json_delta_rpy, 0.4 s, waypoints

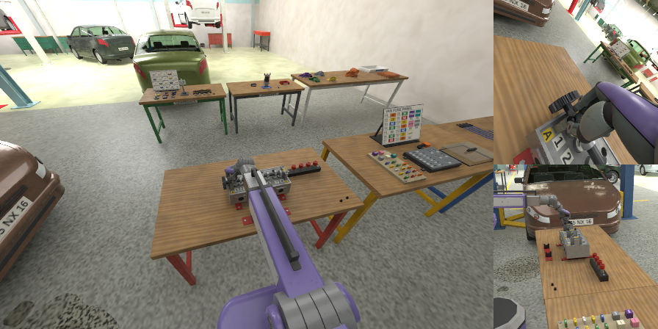R 697 77 188, 0 0 -100, 88 47 0, 8, tips 15 36 123, 23 58 122, 6 60 124, -9 31 78, -18 32 70. Base. Camera 38 151 905, 72 -18 -67, -25 -97 0

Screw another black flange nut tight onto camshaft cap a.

{"arm": {"position": {"x": -0.2, "y": -0.3, "z": -0.4}, "rotation": {"roll": -0.2, "pitch": -0.2, "yaw": -12.2}, "grip": 0.00, "thumb": {"thumb_x": 2.1, "thumb_y": 19.7, "thumb_z": -9.3}, "index": {"index_x": -1.7, "index_y": -8.2, "index_z": -1.7}, "middle": {"middle_x": -1.0, "middle_y": -12.1, "middle_z": -7.0}, "ring": {"ring_x": 0.1, "ring_y": -1.4, "ring_z": -5.5}, "little": {"little_x": 2.3, "little_y": -0.9, "little_z": -5.2}}}
